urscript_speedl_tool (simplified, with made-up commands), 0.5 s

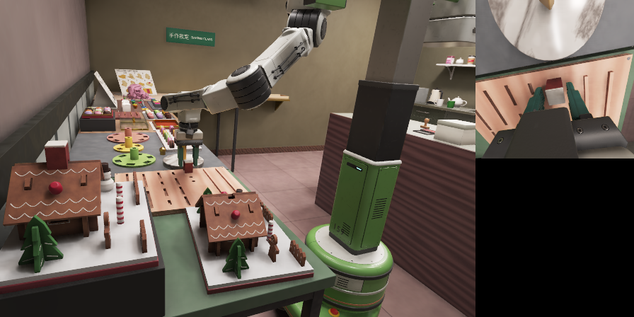R -160 366 1035, 0 100 0, 93 0 38, 44. Base. Camera 404, 2 31 95, 100 -7 0

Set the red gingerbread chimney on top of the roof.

speedl(in_tool([0.000, 0.000, 0.002, 0.00, 0.00, 0.00]), a=5)
rq_move(178)
set_base([0.000, 0.000, 0.000])
